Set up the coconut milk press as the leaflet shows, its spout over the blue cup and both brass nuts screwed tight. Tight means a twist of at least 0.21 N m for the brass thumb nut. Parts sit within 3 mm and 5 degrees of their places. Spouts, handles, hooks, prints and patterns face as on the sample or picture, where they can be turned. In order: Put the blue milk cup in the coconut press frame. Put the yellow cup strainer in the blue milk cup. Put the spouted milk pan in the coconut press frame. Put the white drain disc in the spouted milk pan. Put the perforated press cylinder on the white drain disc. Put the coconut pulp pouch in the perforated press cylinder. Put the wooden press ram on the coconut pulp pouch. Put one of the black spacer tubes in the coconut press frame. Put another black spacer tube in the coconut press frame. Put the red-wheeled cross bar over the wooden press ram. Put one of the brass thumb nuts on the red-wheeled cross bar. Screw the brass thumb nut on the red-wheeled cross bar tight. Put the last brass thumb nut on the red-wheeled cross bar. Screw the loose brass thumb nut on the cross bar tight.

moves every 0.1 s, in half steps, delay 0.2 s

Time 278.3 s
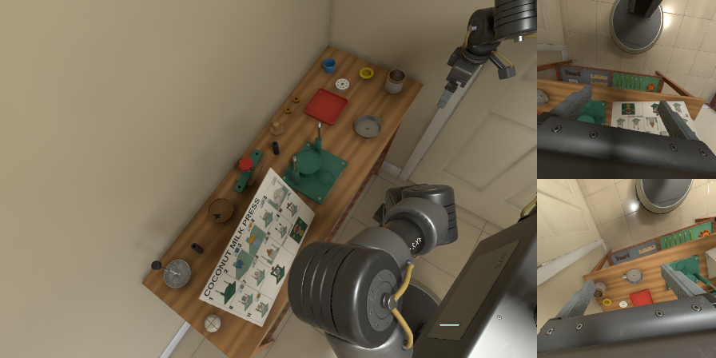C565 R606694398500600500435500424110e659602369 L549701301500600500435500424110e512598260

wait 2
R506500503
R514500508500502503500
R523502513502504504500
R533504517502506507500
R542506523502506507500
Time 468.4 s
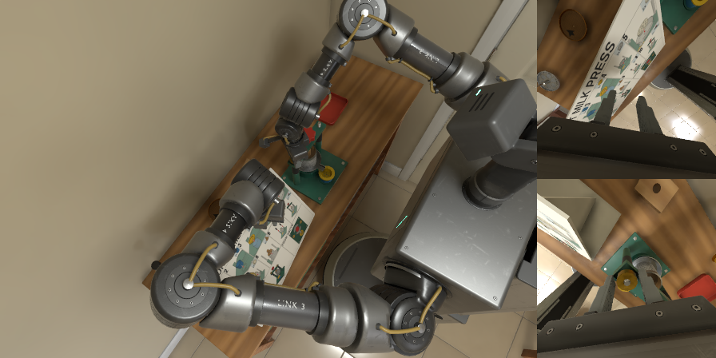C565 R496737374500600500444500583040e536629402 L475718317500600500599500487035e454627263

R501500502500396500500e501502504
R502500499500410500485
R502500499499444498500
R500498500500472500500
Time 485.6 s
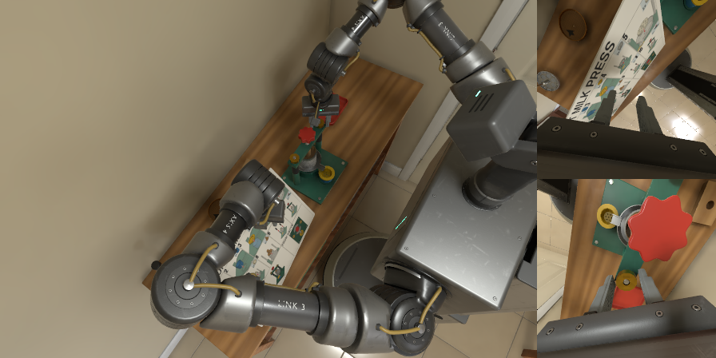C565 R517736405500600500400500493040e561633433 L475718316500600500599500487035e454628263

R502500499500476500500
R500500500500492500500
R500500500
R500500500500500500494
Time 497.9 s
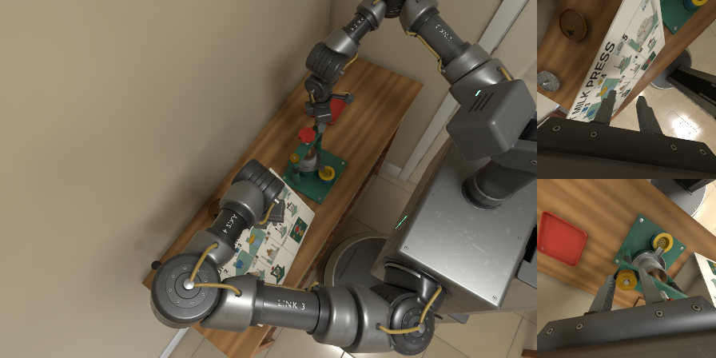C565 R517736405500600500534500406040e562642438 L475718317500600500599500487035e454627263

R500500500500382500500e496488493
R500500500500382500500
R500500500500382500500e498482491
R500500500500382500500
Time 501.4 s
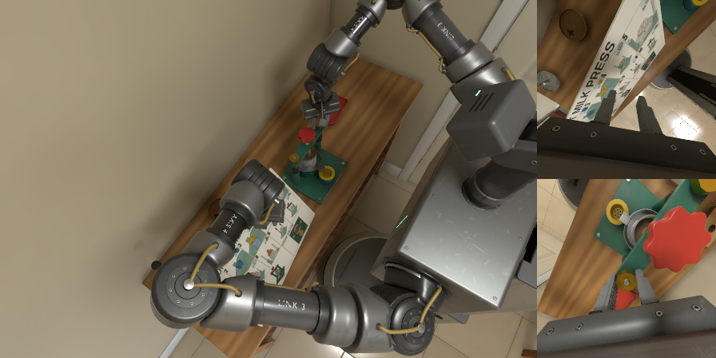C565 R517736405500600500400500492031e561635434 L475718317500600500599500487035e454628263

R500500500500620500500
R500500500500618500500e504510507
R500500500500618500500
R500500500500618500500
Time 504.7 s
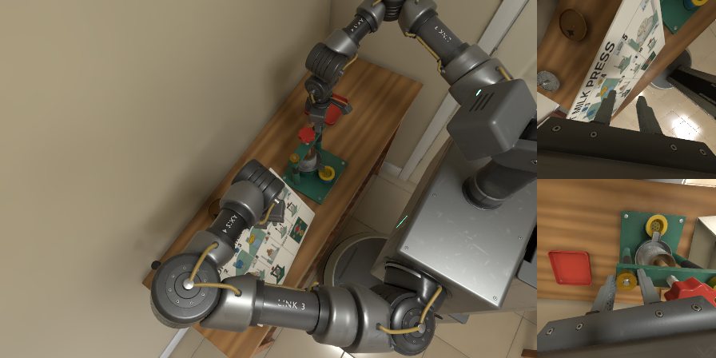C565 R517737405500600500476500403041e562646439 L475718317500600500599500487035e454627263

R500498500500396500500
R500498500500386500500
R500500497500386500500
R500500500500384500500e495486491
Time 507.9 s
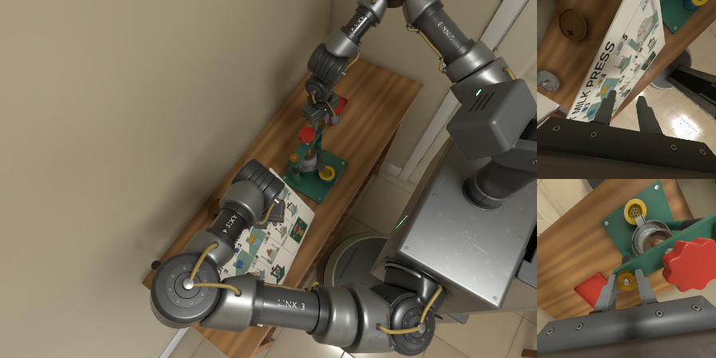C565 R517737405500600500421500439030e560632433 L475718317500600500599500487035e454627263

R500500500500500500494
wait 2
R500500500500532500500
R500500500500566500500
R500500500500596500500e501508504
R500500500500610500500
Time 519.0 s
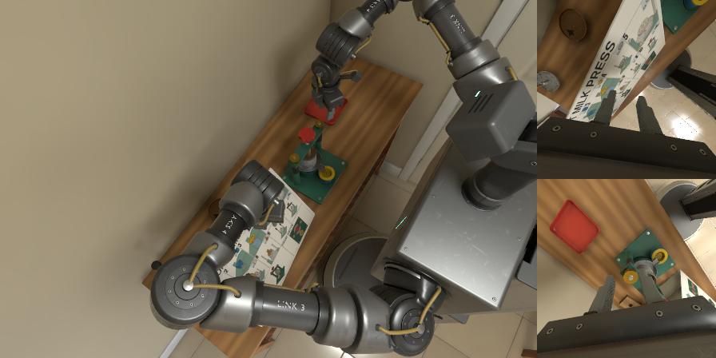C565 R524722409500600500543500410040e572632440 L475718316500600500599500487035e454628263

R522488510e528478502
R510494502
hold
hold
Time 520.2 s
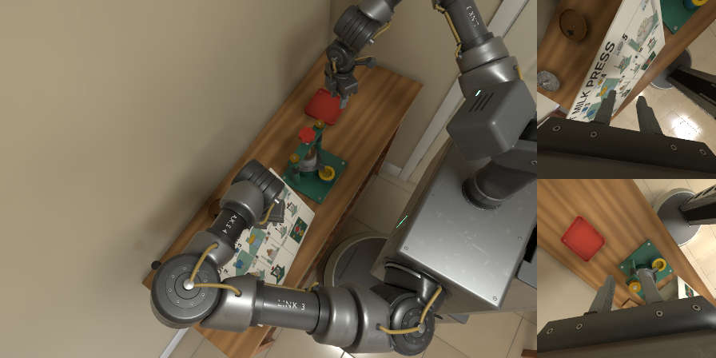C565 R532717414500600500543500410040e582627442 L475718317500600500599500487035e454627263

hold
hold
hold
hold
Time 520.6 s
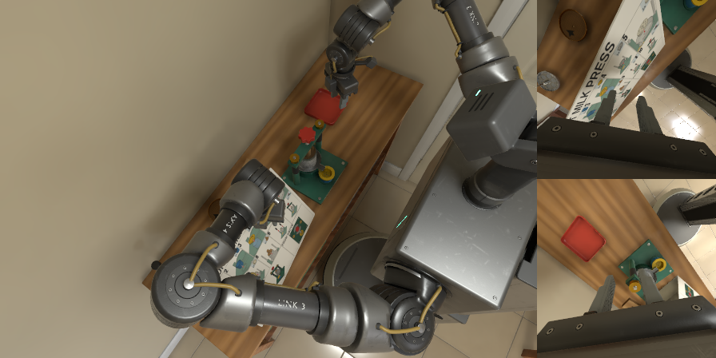C565 R532717414500600500543500410040e582627442 L475718317500600500599500487035e454627263

hold
hold
hold
hold
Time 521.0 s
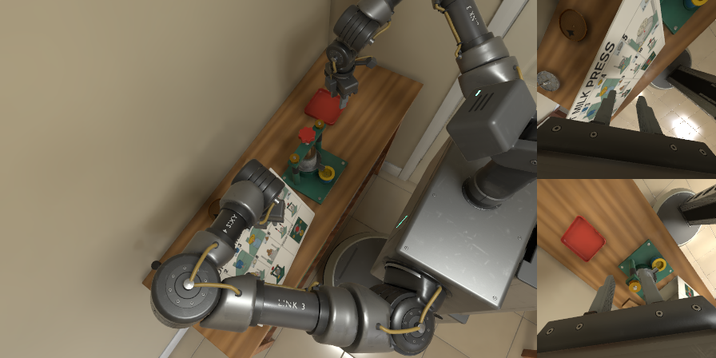C565 R532717414500600500543500410040e582627442 L475718317500600500599500487035e454627263

done
